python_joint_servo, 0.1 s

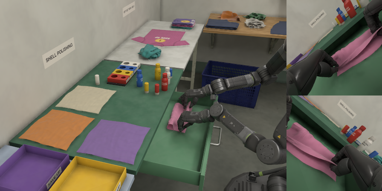R joints 20 27 -40 94 -11 -43 51, 542 -155 705, 37 4 -93, 92 9 38, 0, tips 16 36 123, 22 48 125, 4 47 124, -12 52 121, -28 92 108. L joints 21 15 -47 92 -22 -51 55, 521 47 706, 38 -4 -93, -92 10 -38, 0, tips 15 -42 124, 22 -52 126, 2 -47 124, -13 -47 122, -28 -49 109. Torso joints 270. Base. Camera 359 1196 1553, 27 -82 -50, -95 -30 -1
right.servo_j([0.346, 0.469, -0.700, 1.635, -0.184, -0.746, 0.884])
right.gripper.move(0.000)
right.move_thumb(0.016, 0.036, 0.123)
right.move_index(0.022, 0.048, 0.125)
right.move_middle(0.004, 0.047, 0.124)
right.move_ring(-0.012, 0.052, 0.121)
right.move_little(-0.028, 0.092, 0.108)
left.servo_j([0.365, 0.256, -0.820, 1.612, -0.388, -0.897, 0.962])
left.gripper.move(0.000)
left.move_thumb(0.015, -0.042, 0.124)
left.move_index(0.022, -0.052, 0.126)
left.move_middle(0.002, -0.047, 0.124)
left.move_ring(-0.013, -0.047, 0.122)
left.move_little(-0.028, -0.049, 0.109)
torso.move(0.270)
base.move(0.000, 0.000, 0.000)

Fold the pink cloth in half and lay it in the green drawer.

right.servo_j([0.336, 0.474, -0.698, 1.643, -0.193, -0.746, 0.885])
right.move_thumb(0.016, 0.044, 0.121)
right.move_index(0.020, 0.041, 0.122)
right.move_middle(0.005, 0.045, 0.124)
left.servo_j([0.351, 0.263, -0.818, 1.628, -0.397, -0.907, 0.961])
left.move_thumb(0.021, -0.082, 0.100)
left.move_index(0.018, -0.025, 0.112)
left.move_middle(0.005, -0.038, 0.119)
left.move_little(-0.027, -0.050, 0.109)
